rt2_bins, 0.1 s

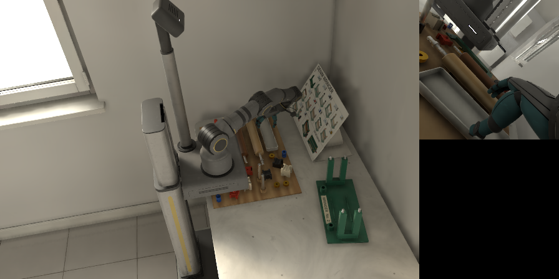R 347 306 806, -23 -1 -97, -97 0 23, 68, tips 13 -1 104, 18 79 105, 3 80 105. Base. Camera 2 -1339 2283, 2 74 -67, 98 -14 -12

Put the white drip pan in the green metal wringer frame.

0 128 127 121 128 128 128 47 128 128 128 128 128 128 128 128 128 128 128 128
